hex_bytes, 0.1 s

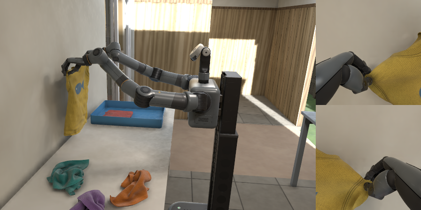R -471 309 1851, -53 85 4, -84 -53 9, 0, tips 18 45 120, 25 62 125, 6 60 125, -13 54 121. L -500 315 1541, -52 85 5, 85 53 -8, 0, tips 17 -47 120, 25 -60 125, 6 -59 125, -13 -52 121. Base. Camera 1605, 1 30 95, 100 -3 0

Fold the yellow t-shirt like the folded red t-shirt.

800800800800800800FFF800800800800800800800800800800800800800800800800800800FFF800800800800800800800800800800800800800800800
